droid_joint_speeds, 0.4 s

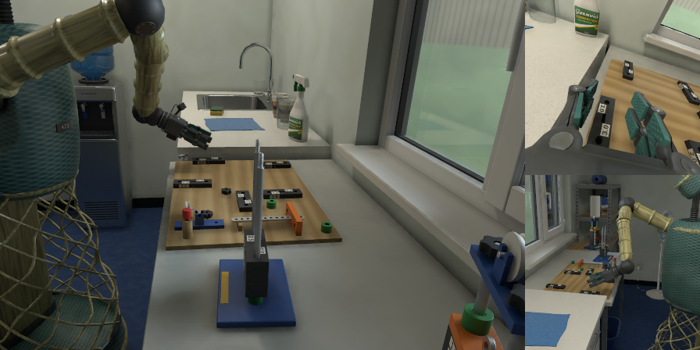R joints 117 -14 63 123 36 81 132, 515 331 101, 81 37 -45, 42 -91 0, 58. Torso joints 619. Base. Camera 1065 -972 494, -23 91 -35, 97 26 4

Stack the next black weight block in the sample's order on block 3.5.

[-0.04, -0.02, -0.04, -0.03, -0.04, 0.00, 0.01, 0.48, 0.000, 0.000, 0.000, 0.000]
